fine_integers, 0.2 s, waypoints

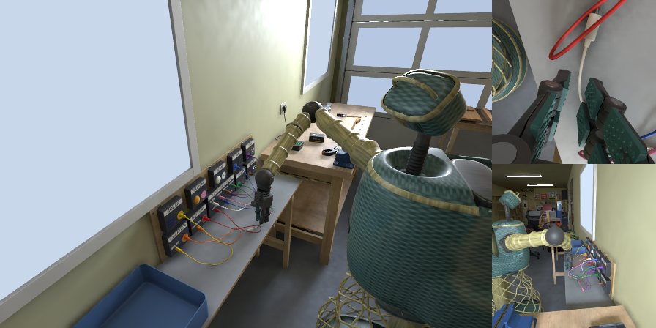R 579 -195 46, 3 4 -100, 76 -65 -1, 20. Base. Camera 325 843 942, 27 -84 -48, -96 -29 -2
57863,-19519,4600,-28285,-12975,-645,1999,0,0,0

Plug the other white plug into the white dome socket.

58503,-18686,3172,-28286,-12962,-674,2002,7,0,-3
